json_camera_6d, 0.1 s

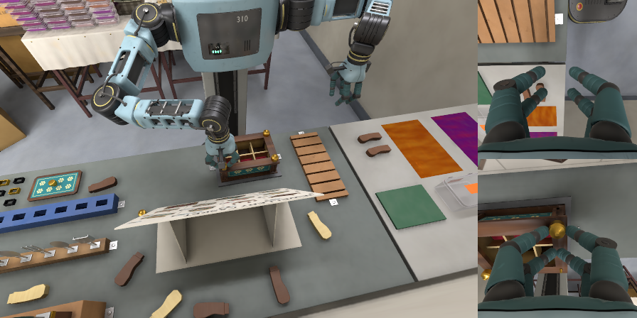R -51 2 724, 2 49 87, -99 12 -4, 21, tips 18 -19 131, 19 19 131, -19 6 127, -19 -8 128. L 347 -214 766, 1 57 82, -16 -81 57, 32, tips 19 24 131, 19 -25 132, -19 -23 131, -19 24 131. Base. Camera 691, -1 -57 -82
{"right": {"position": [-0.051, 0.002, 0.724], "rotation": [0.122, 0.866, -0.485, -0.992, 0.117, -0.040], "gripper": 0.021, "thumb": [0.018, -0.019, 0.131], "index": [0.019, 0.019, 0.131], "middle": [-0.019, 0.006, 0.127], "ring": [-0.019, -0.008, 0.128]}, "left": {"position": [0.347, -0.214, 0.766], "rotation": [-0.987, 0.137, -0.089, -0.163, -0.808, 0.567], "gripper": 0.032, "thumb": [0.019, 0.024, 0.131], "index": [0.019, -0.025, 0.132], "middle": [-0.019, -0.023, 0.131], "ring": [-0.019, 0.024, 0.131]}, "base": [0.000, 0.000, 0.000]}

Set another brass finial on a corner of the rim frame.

{"right": {"position": [-0.052, -0.002, 0.719], "rotation": [0.136, 0.860, -0.492, -0.990, 0.128, -0.051], "gripper": 0.027, "thumb": [0.018, -0.023, 0.131], "index": [0.019, 0.023, 0.131], "middle": [-0.019, 0.010, 0.127], "ring": [-0.019, -0.012, 0.128]}, "left": {"position": [0.347, -0.213, 0.767], "rotation": [-0.987, 0.138, -0.088, -0.163, -0.808, 0.567], "gripper": 0.033, "thumb": [0.019, 0.024, 0.131], "index": [0.019, -0.025, 0.132], "middle": [-0.019, -0.023, 0.131], "ring": [-0.019, 0.023, 0.131]}, "base": [0.000, 0.000, 0.000]}
